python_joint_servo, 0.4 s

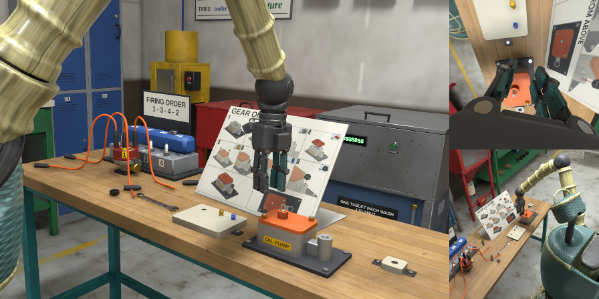R joints 151 16 4 113 -26 -40 119, 677 -292 134, 1 -1 -100, 97 -22 1, 36. Torso joints 545. Camera -68 -945 447, 66 72 -23, 74 -67 3
arm.servo_j([2.628, 0.284, 0.070, 1.972, -0.454, -0.700, 2.072])
arm.gripper.move(0.036)
torso.move(0.545)

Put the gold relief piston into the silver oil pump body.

arm.servo_j([2.539, 0.357, 0.275, 2.018, -0.724, -0.712, 1.580])
